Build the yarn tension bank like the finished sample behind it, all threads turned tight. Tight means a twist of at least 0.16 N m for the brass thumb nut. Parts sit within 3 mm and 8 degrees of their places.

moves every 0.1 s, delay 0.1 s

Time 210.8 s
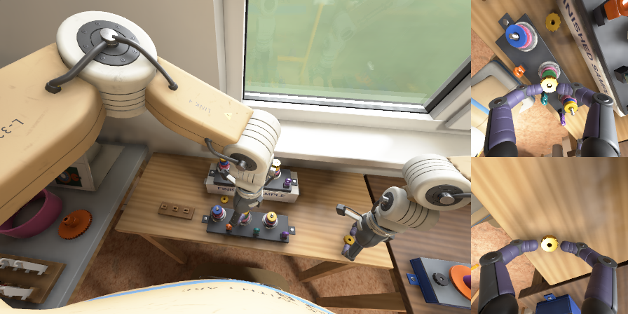C552 R582644286500600499561500579033t500475630i500524630e622540274 L508628300500600500567500575018t500517630i500483631e463528306

hold
L499499503501497499500t500487492i500524485
L499499503501492499500t500495497i500509496
L499499502500476500500t500501500i500499500
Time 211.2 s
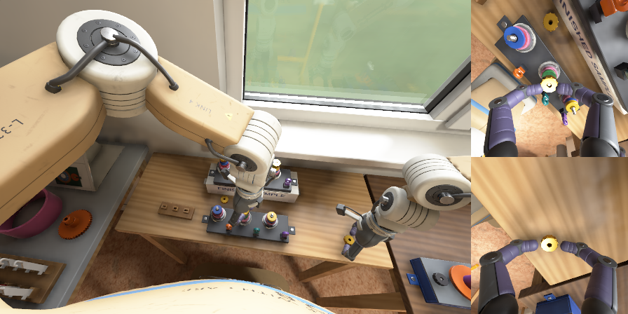C552 R582644286500600499561500579033t500475630i500524630e622540274 L508628300500600500566500575018t500517630i500483631e463528306

L499499502500460500500t500504500i500497500
L499499501501452499500t500506501i500496500
L499499499501451499500t500505500
L499499498500451500500i500498500
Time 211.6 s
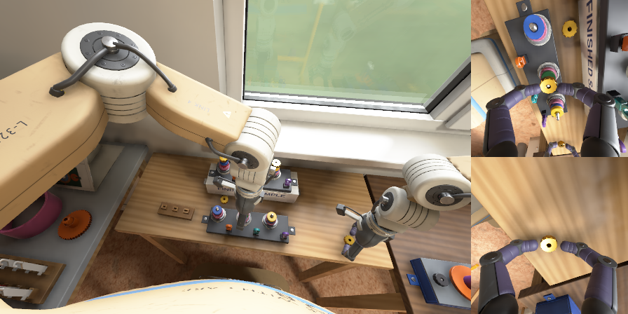C552 R582644285500600499561501579033t500475630i500524630e622540274 L508628301500600500523500597025t500521630i500479631e461531307

L499499498500454500500
L499499499500470500500
hold
hold
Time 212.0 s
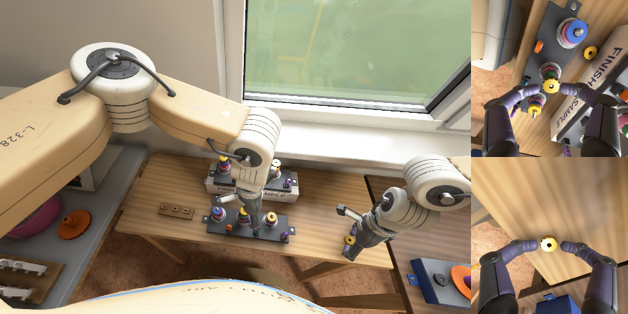C552 R582644285500600499561500579033t500475630i500524630e622540274 L508628301500600500462500593029t500523630i500477631e460536308

hold
L499492499500497500500t500502500i500498499e500491499
L499483499500493500500e501483500
L499473499500488500500e499473500
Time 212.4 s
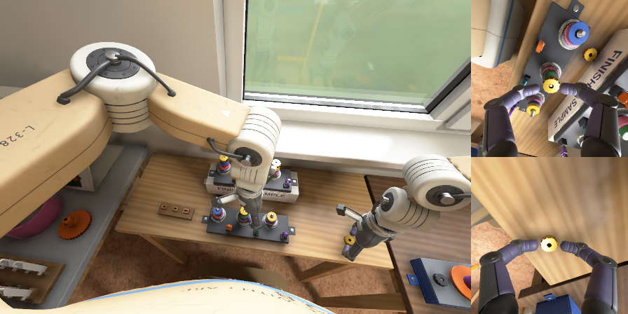C552 R582644285500600499561501579033t500475630i500524630e622540274 L508627301500600500461500592030t500524630i500477631e460535308

L499465499500484500500i500499500e497466498
L499460499500481500500e496467497
L497463500500481500500e493471497
L491475507500482500500e490478499
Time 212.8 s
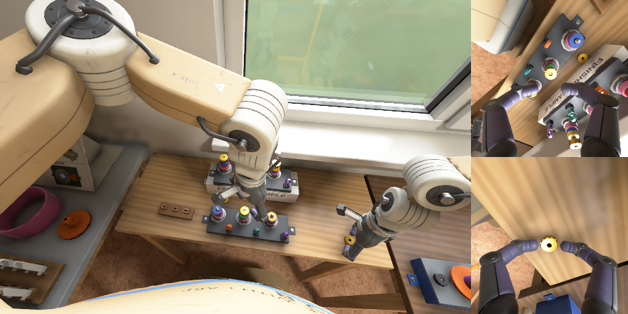C552 R582644285500600499561501579033t500475630i500524630e622540274 L508614301500600501442500581033t500525630i500476630e459522307

L485492512499482500500e487493503
L483510515499481500500
L482524516500481500500
L484530515501482500500
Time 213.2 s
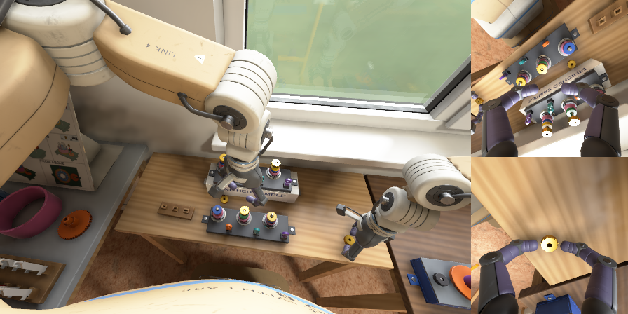C552 R582643285500600499561501579033t500475630i500524630e622539274 L502611306500600500419500559033t500525630i500476630e453520309

L484531514501482500500
L484532513500482500500
L485531513500482499500
L486529512501483499500
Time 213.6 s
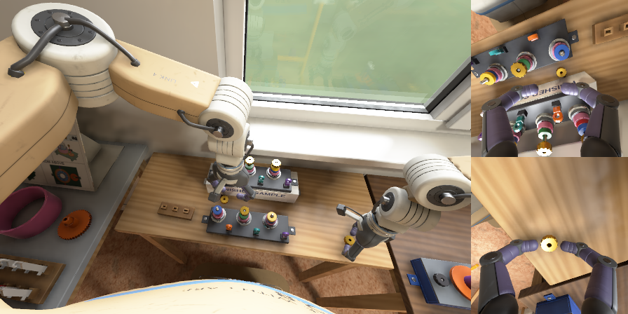C552 R582643285500600499561500579033t500475630i500524630e622539274 L496625313500600500406500535033t500525630i500476630e448531312

L487528510501484500500
L492521506500488500500
L495513503500493500500
L497505501501497500500
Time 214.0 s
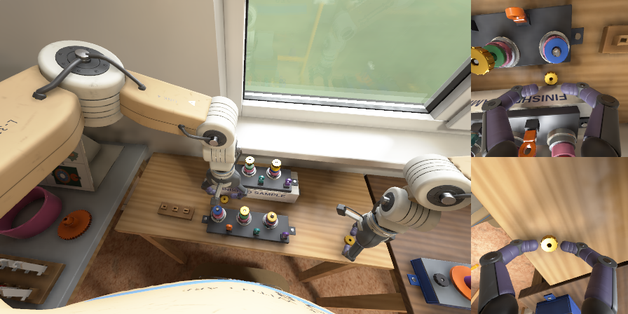C552 R582643285500600499561500579033t500475630i500524630e622539274 L492636317500600500401500515033t500525630i500476630e446539312

hold
hold
hold
hold
hold
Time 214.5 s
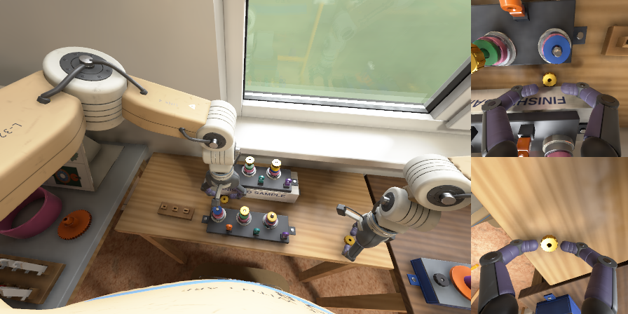C552 R582643285500600499561501579033t500475630i500524630e622539274 L492637317500600500401500514033t500525630i500476630e446539312

L500498499
hold
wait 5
L499502499
L499507498
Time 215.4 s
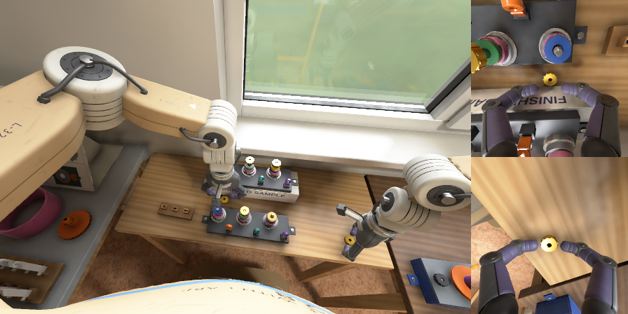C552 R582643285500600499561501579033t500475630i500524630e622539274 L492637317500600500401500514033t500525630i500476630e446539312

L500511498500499499500
L500512499
L499510499
L499506499e503502499
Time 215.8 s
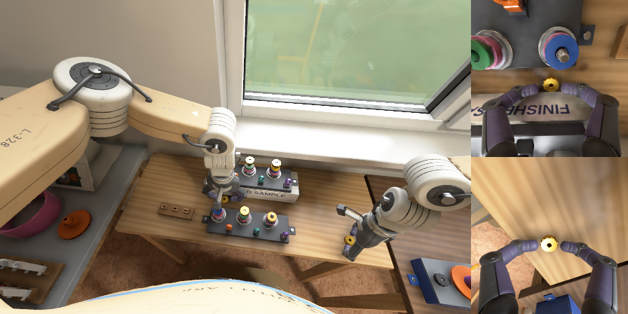C552 R582643285500600499561501579033t500475630i500524630e622539274 L492642317500600500401500513033t500525630i500476630e447542312

L499502499
hold
hold
R499499499t500507500i500495500 L499499499t500494500i500505500
L499500499
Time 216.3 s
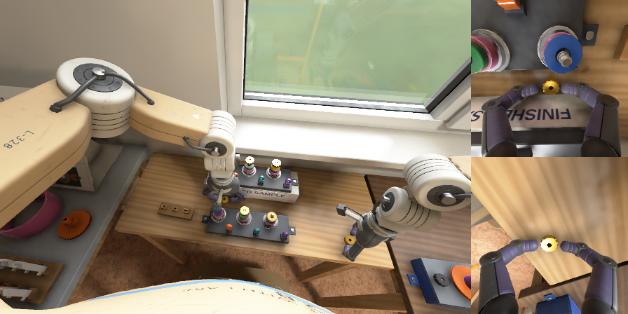C552 R582643285500600499561501579033t500475630i500524630e622539274 L492643317500600500401500513033t500525630i500476630e447543312

R499499499 Li500505500
R499499499i500495500 Li500505500
Rt500497500i500499500 Lt500499500i500505500
Rt500504497i500489495 Lt500500499i500505498
